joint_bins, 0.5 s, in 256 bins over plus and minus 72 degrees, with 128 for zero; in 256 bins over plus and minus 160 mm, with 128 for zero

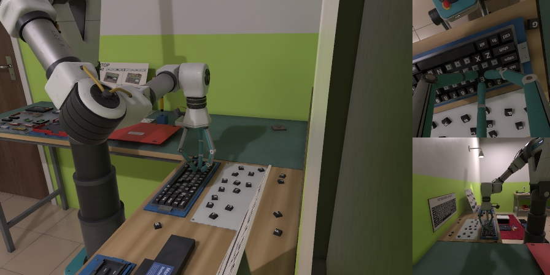R joints 44 25 -85 116 46 -94 52, 377 19 26, 0 1 -100, 81 59 0, 14, tips 0 -14 199, 12 6 198, -11 7 199. Torso joints 487. Base. Camera 628 -825 474, -24 90 -37, 97 25 -3

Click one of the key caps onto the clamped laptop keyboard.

128 128 128 128 128 128 128 24 128 125 129 130 129 128 126 131 129 128 128 128 128
